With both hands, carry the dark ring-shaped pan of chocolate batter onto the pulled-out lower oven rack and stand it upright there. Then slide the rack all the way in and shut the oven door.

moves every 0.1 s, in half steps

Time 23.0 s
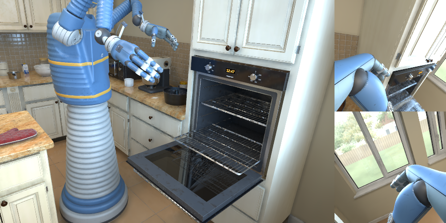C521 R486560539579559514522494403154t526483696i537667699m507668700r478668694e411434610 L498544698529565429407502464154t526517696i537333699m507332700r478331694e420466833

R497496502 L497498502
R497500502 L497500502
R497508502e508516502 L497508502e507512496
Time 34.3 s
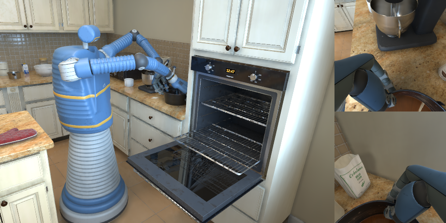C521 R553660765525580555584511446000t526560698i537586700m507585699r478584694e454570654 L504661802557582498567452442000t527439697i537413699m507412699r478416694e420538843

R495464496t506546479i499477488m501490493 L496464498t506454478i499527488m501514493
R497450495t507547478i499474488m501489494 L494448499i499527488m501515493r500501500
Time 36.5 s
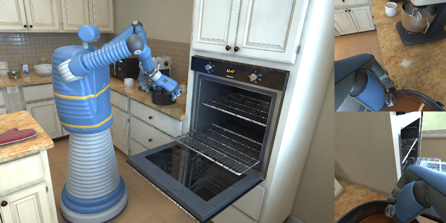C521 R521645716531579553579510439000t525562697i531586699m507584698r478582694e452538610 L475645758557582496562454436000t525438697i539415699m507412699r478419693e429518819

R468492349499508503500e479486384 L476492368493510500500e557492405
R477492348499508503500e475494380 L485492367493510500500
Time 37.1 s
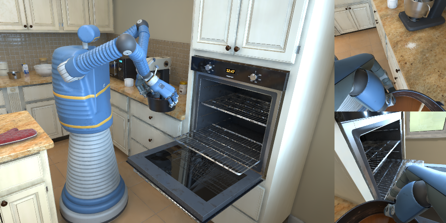C521 R518647677533579551575511434000t528562697i538586699m508584698r478582694e443535579 L475647722555583492558455432000t526438697i535414699m507413699r479419692e445515786

R517506350498510501500e456516393 L526506368493512497500i499526488
R525508352500510500500 L537510371493512497500i503524489m501514493r500502499
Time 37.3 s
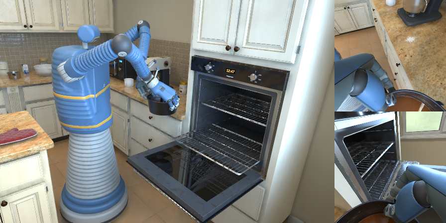C521 R519648665534580550573511432000t528562697i538586699m508584698r478582694e439536569 L477649710555583490556455430000t529438697i543416699m507414698r479420692e448517775

R535512356499510498500 L546512372493510497500i499526488
R541516358499510498500 L556516377492510495500i491527487r500501500
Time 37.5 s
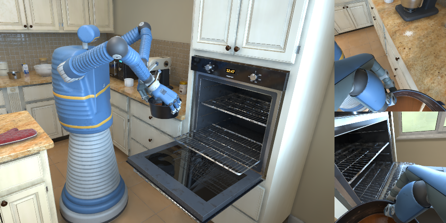C521 R523650652535580549571511431000t528562697i538586699m508584698r478582694e435538560 L482651699554584489554456429000t528438697i540415699m507414698r479421691e451520765

R551518362499510498500 L565518381492510495500
R561518370499510498500e471534440 L575522389492512495500i496527487m501513494
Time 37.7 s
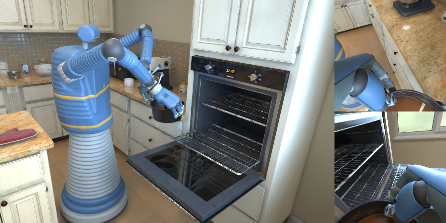C521 R528653640536580548569511429000t528562697i538586699m508584698r478582694e431540553 L488654688553584488553456428000t527438697i538415699m507414698r479421692e454524756

R568522377499510498500e482540454 L585524397492512495500
R579524386499512498500e496542472 L596526406492512495500i498526488r500499500
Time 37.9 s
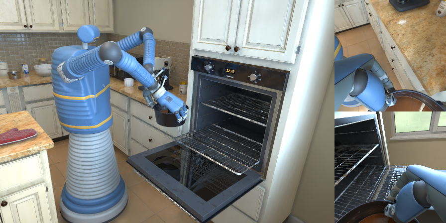C521 R534656629537580547568512427000t528562697i538586699m508584698r478582694e429543548 L496657678552584486551456426000t526438697i535415699m508414698r479421692e457530748

R587526395499512498500 L606526414493512493500t512454477i500525488
R595526407499512498500 L614528426493512493500i502524489
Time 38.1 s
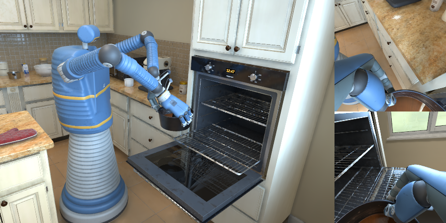C521 R542660620538580546565512425000t528562697i538586699m508584698r478582694e428546546 L505660670551584484549456425000t528438697i536415699m508414698r479420692e459536741

R601526417499512496500 L622528437493512493500r500503499
R608524432499512496500 L628526450493510493500t504454478m500511495
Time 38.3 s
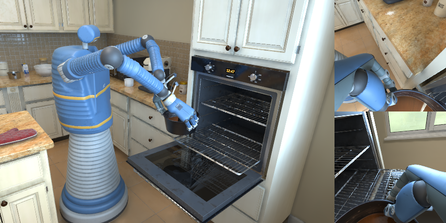C521 R552663612539580545563512423000t528562697i538586699m508584698r478582694e430548547 L516664664550585483547456423000t530439697i542416699m508414698r478421692e461543735

R614524445498510497500 L632526461493510493500
R617522457498510497500e565556560 L636526474493510490500r501500500
